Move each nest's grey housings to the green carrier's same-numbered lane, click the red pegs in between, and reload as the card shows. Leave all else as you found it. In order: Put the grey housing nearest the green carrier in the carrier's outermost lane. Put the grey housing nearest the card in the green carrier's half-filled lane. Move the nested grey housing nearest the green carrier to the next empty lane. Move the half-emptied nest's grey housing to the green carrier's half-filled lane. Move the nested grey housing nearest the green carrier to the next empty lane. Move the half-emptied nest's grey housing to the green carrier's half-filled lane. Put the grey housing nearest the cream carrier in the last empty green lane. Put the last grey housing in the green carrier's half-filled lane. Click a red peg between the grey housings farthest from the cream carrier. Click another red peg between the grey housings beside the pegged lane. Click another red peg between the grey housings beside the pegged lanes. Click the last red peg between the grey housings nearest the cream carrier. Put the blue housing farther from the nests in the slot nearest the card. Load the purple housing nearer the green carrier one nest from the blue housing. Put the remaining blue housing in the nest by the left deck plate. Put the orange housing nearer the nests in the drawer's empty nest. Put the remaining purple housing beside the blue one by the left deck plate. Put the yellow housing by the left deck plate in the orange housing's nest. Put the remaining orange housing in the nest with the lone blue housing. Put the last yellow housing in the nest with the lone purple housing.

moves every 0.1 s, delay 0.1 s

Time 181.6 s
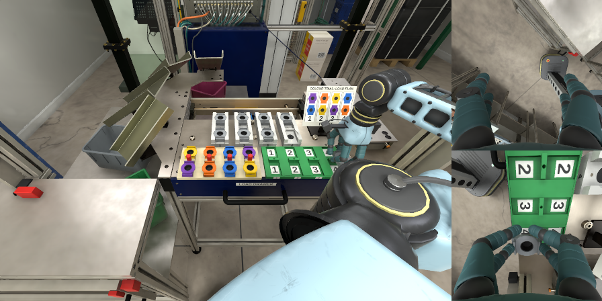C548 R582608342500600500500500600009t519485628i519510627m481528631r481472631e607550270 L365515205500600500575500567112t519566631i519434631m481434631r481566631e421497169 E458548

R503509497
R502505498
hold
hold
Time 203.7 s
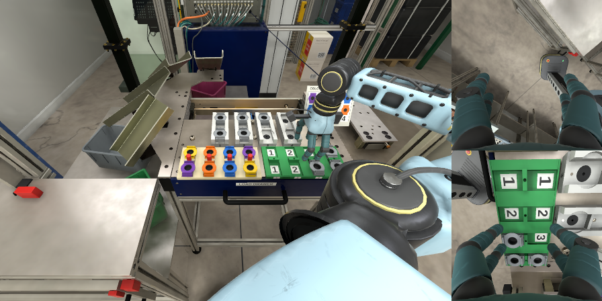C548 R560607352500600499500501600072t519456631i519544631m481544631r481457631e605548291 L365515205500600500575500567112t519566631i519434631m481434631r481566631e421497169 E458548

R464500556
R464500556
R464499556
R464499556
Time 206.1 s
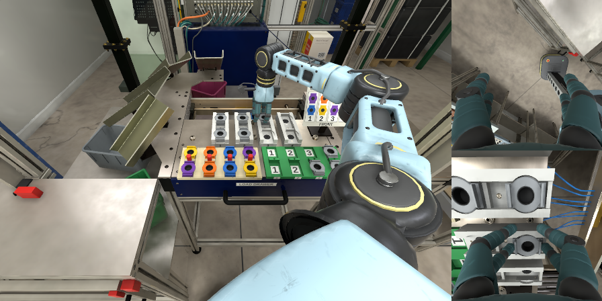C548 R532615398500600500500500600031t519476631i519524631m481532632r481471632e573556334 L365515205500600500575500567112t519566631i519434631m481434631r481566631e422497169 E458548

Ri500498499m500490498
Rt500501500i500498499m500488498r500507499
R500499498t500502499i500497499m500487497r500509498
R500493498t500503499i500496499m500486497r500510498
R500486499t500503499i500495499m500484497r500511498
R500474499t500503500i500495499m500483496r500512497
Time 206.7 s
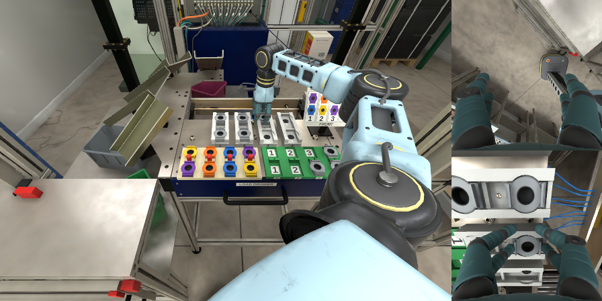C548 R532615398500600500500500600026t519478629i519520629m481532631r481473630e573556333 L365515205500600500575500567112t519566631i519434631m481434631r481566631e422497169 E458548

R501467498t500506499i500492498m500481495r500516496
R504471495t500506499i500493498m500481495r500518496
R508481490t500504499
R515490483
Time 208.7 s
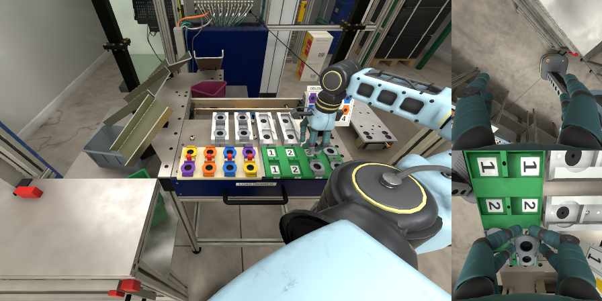C548 R566611358500600500500500600009t519485628i519510627m481527631r481474631e605549292 L365515205500600500575500567112t519566631i519434631m481434631r481566631e421497169 E458548

hold
hold
hold
hold
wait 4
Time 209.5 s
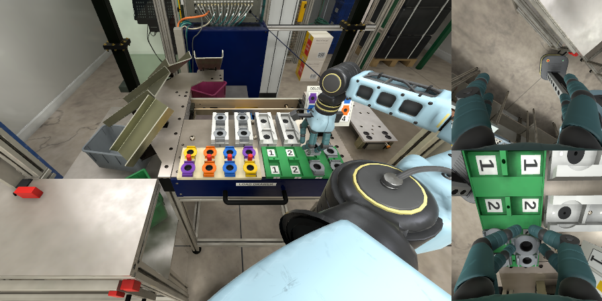C548 R566612358500600500500500600009t519485628i519510627m481527631r481474631e605549292 L365515205500600500575500567112t519566631i519434631m481434631r481566631e421497169 E458548

hold
R500507500500499500500
R501514500500498500500
R501518500
R501516500
R500510499
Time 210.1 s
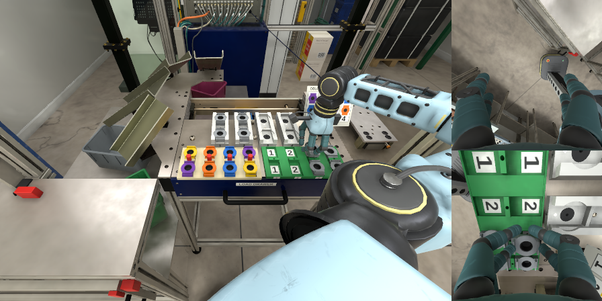C548 R567615358500600500499500600009t519485628i519510627m481527631r481474631e605549293 L365515205500600500575500567112t519566631i519434631m481434631r481566631e421497169 E458548

hold
Rm500483496
hold
hold
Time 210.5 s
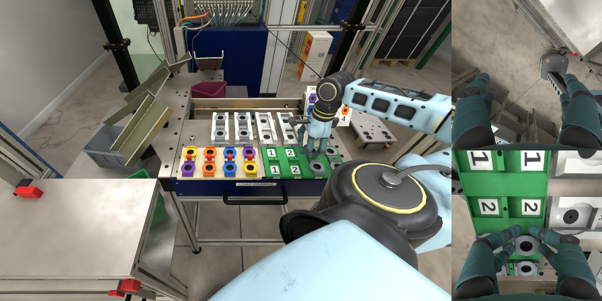C548 R567618358500600500498500600009t519485628i519510627m481527631r481473631e605549293 L365515205500600500575500567112t519566631i519434631m481434631r481566631e421497169 E458548

hold
Rr500517495
hold
hold
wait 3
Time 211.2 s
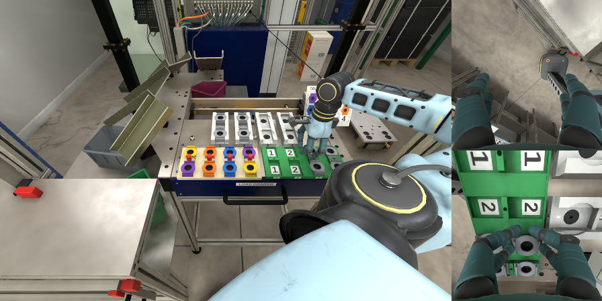C548 R567618358500600500499500600009t519485628i519510627m481528631r481472631e605549293 L365515205500600500575500567112t519566631i519434631m481434631r481566631e421497169 E458548

Rt500499501i500502501m500483496r500517496
Rt500493502i500509503m500491498r500509498
Rt500486503i500518504m500500499r500500499
Rt500485502i500520503m500504500r500496500
Rt500489501m500504500r500496500
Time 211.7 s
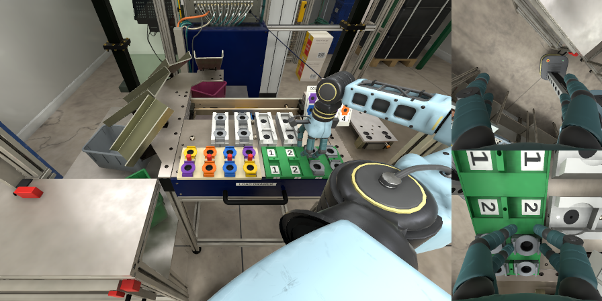C548 R567618358500600500499500600023t519478630i519518629m481529631r481471631e605549293 L365515205500600500575500567112t519566631i519434631m481434631r481566631e421497169 E458548

Rm500504500
Rm500502500
hold
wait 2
R501492499t500489500i500512500m500510500r500489500
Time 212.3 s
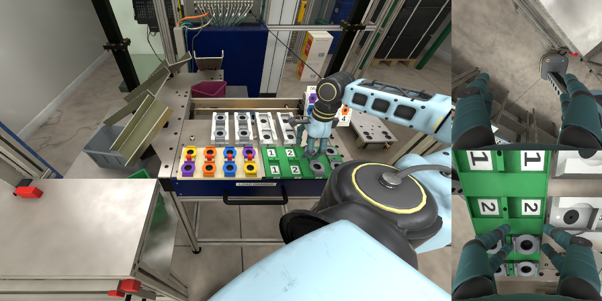C548 R567618358500600500499500600048t519467631i519532631m481533631r481467631e605549293 L365515205500600500575500567112t519566631i519434631m481434631r481566631e421497169 E458548

R500484499m500511500
R500474499t500491500i500513500
R500469501i500512500
R495474502i500508500
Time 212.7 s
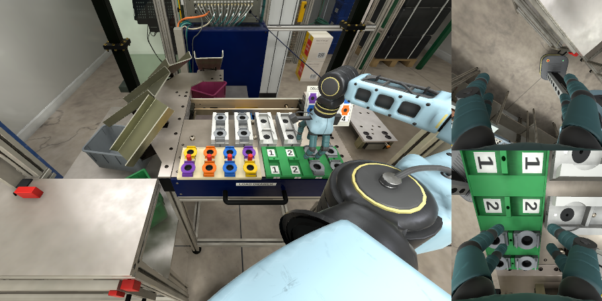C548 R567614358500600500498500600066t519457631i519540631m481542631r481458631e605549292 L365515205500600500575500567112t519566631i519434631m481434631r481566631e421497169 E458548

R489482503i500502500
R479491506i500499500
R469496509i500498500e491505526
R457498513i500498500e486507536
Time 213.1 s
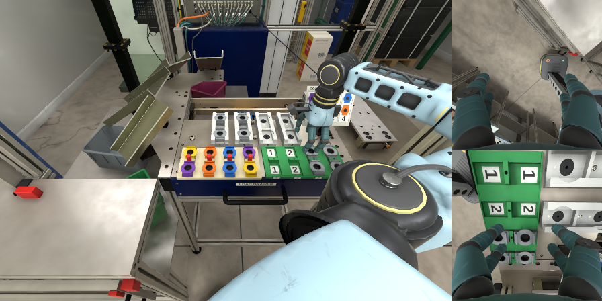C548 R564607359500600500499500600074t519456631i519546631m481543631r481457631e604549294 L365515205500600500575500567112t519566631i519434631m481434631r481566631e421497169 E458548

R447499517
R440499519
R436500520500501500500
R434500520
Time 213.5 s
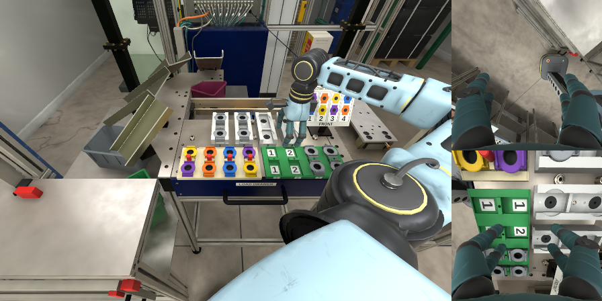C548 R547607365500600500499500600072t519456631i519545631m481543631r481457631e599551306 L365515205500600500575500567112t519566631i519434631m481434631r481566631e421497169 E458548

R433500520
R434499519
R438500518
R446503515
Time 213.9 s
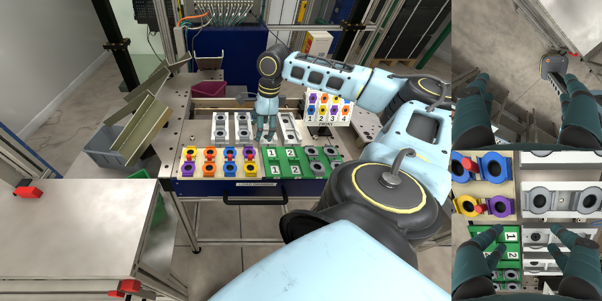C548 R529607370501600499499501600072t519456631i519545631m481543631r481457631e588553322 L365515205500600500575501567112t519566631i519434631m481434631r481566631e421497169 E458548

R455506513501501501500
R466509509
R477510506
R487508503
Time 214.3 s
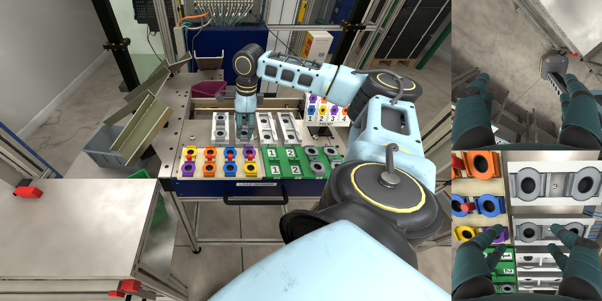C548 R513609375500600499500501600072t519456631i519544631m481543631r481457631e576555331 L365515205500600500575500567112t519566631i519434631m481434631r481566631e422497169 E458548

hold
hold
hold
hold
R501508500t500512500i500488500m500488500r500511500
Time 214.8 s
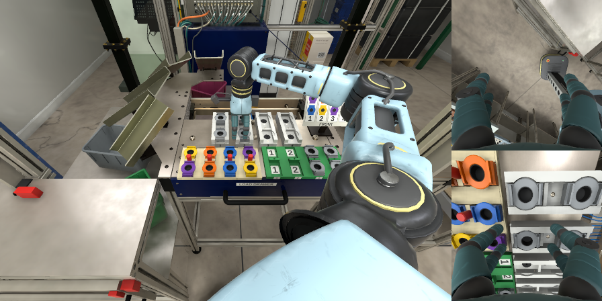C548 R510611376500600500500500600072t519456631i519544631m481543631r481457631e574556333 L365515205500600500575500567112t519566631i519434631m481434631r481566631e422497169 E458548

R501516500r500512500
R501516500t500512500i500488500m500488500r500511500
Rt500512500i500488500m500488500r500512500
Rt500512500i500488500m500488500r500512500
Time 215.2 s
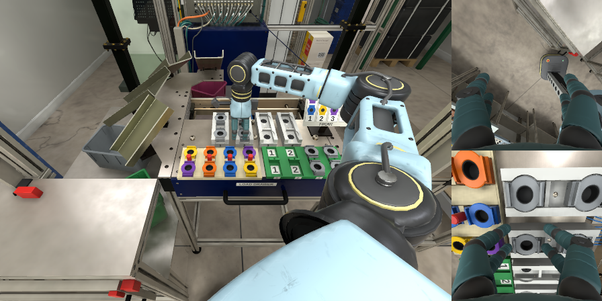C548 R510614376500600499500501600050t519468631i519534631m481533631r481467631e574557333 L365515205500600500575500567112t519566631i519434631m481434631r481566631e422497169 E458548

Rt500506500i500489500m500497500r500501500
R501501499t500504500i500495500m500501500
Rm500496499r500504499
Rt500505498i500495498m500490498r500510498
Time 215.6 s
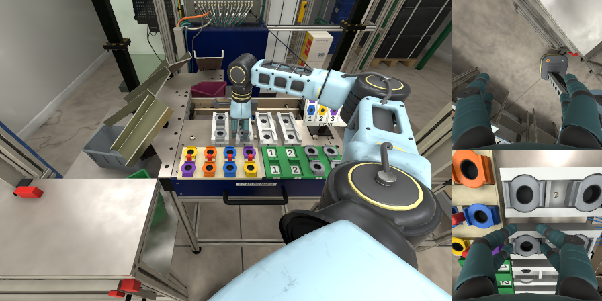C548 R510615376500600500500500600027t519478631i519522631m481530632r481469632e573557333 L365515205500600500575500567112t519566631i519434631m481434631r481566631e422497169 E458548

Rt500506498i500493498m500488498r500512498
Rt500506498i500491497m500486497r500514497
R501500499t500505499i500493498m500485497r500515497
R501494499t500504499i500494498m500484496r500516496
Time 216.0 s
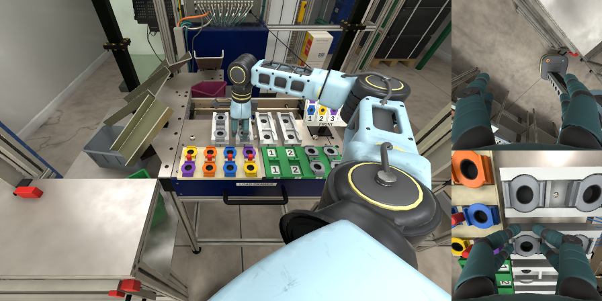C548 R510615376500600500500500600014t519485629i519515629m481528631r481471631e574557333 L365515205500600500575500567112t519566631i519434631m481434631r481566631e422497169 E458548

R501486499t500503499i500495498m500483496r500518496
R500475499t500503499i500495498m500481495r500519495
R501468499m500480495r500520495
R504472495
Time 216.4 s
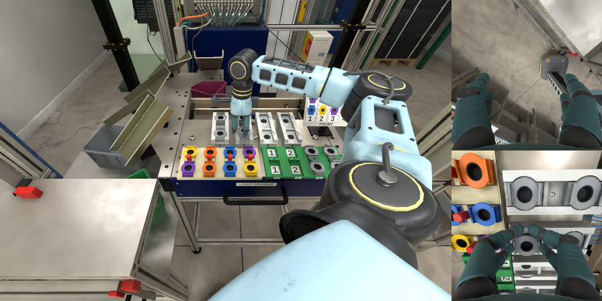C548 R510611376500600500500500600004t519489628i519509627m481528631r481471631e574556333 L365515205500600500575500567112t519566631i519434631m481434631r481566631e422497169 E458548

R509480491t500491503i500511505m500491500r500509500
R517490485i500512505m500490500r500511500
R525496479m500488499r500513499
R534498471i500505501m500486498r500515498
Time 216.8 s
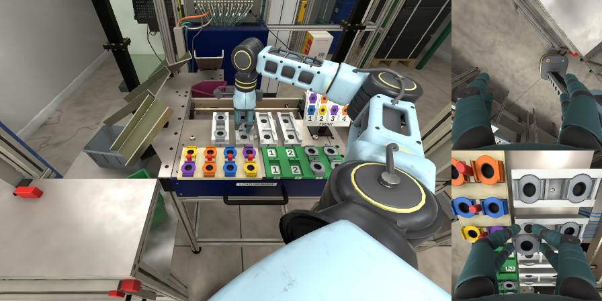C548 R513605374500600500500500600019t519482631i519517631m481528633r481471633e576555331 L365515205500600500575500567112t519566631i519434631m481434631r481566631e422497169 E458548

R541499464m500485497r500516497
R546499459m500483496r500517496
R550499456m500481495r500519495e544493453
R551499454m500480495r500520495e542495447
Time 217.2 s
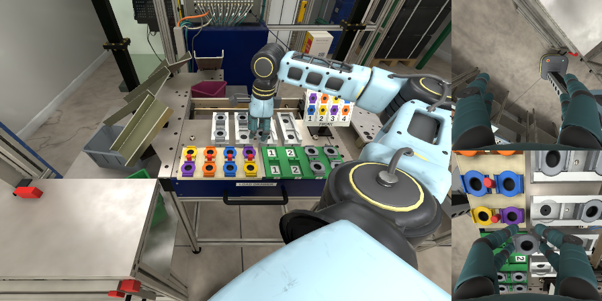C548 R524605365500600501500499600023t519480631i519520631m481529633r481472633e588552322 L365515205500600500575500567112t519566631i519434631m481434631r481566631e422497169 E458548

R551500454m500478494r500521494
R550500455m500477493r500523493
R547502457m500476492r500524492
R538508465m500474492r500525492
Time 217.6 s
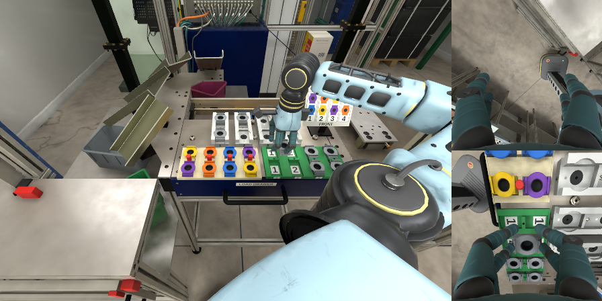C548 R541605350500600501500499600024t519480631i519520631m481528633r481472633e600551305 L365515205500600500575500567112t519566631i519434631m481434631r481566631e421497169 E458548

R527516474m500473491r500527491
R517520484m500472490r500528490e506500478
R509520492m500470489r500529489
R505514496m500469489r500530488
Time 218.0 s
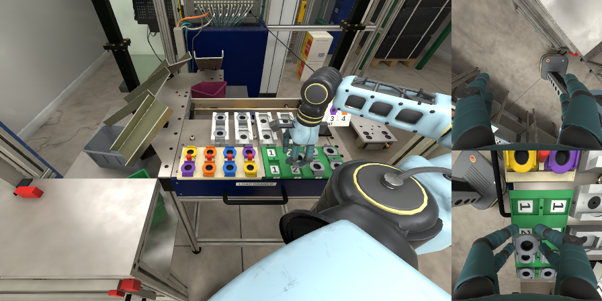C548 R549609342500600500500500600024t519480631i519520631m481528633r481472633e605549291 L365515205500600500575500567112t519566631i519434631m481434631r481566631e421497170 E458548

Rm500468488r500532487
Rm500467487r500533487
Rm500466486r500534486
Rm500464485r500535485
Rm500463484r500536484
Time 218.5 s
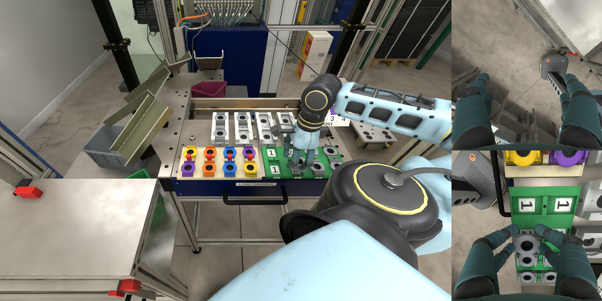C548 R550612341500600500500500600024t519480631i519520631m481528633r481473633e606549290 L365515205500600500575500567112t519566631i519434631m481434631r481566631e421497169 E458548

R500501500m500462483r500537483
R500507500m500461482r500538482
R500514499m500460481r500539481
R501517499m500459480r500540481
R501516499m500458480
